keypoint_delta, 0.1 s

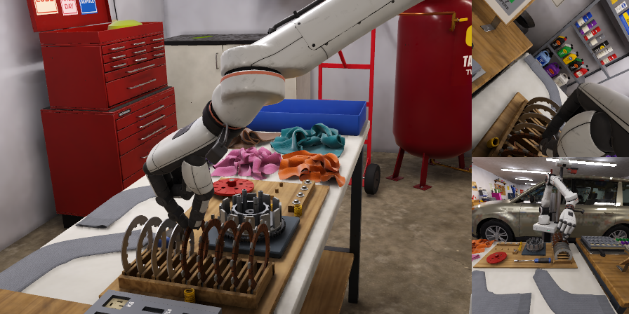R -94 365 814, 7 96 26, -93 -3 37, 0, tips 22 58 176, 24 76 177, 9 62 97, -14 57 87, -30 57 78. Base. Camera 506, -1 30 95, 100 4 0

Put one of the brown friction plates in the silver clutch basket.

R501493501503501497495500501t502517494i503484493m500500496r500501496l500501497 B500500500
